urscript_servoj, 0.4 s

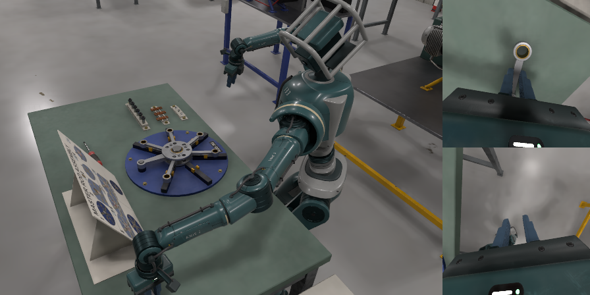R joints 116 61 -118 108 -92 80 55, 469 -331 118, 16 -13 -98, -19 -98 10, 28. L joints 78 87 -95 43 102 -78 -76, 274 763 24, 0 1 -100, 51 86 1, 14. Torso joints 404. Base. Camera -67 1221 955, 27 -75 -60, -93 -37 4
servoj([2.0260, 1.0659, -2.0665, 1.8778, -1.6018, 1.3905, 0.9577]) # right
rq_move(191) # right
servoj([1.3570, 1.5256, -1.6552, 0.7515, 1.7787, -1.3580, -1.3249]) # left
rq_move(223) # left
set_torso([0.404])
set_base([0.000, 0.000, 0.0000])

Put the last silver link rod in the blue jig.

servoj([2.0265, 1.0686, -2.0667, 1.8792, -1.6025, 1.3901, 0.9567]) # right
servoj([1.4183, 1.5684, -1.5929, 0.8175, 1.6841, -1.4386, -1.2876]) # left
rq_move(255) # left
set_base([0.000, 0.000, 0.0002])
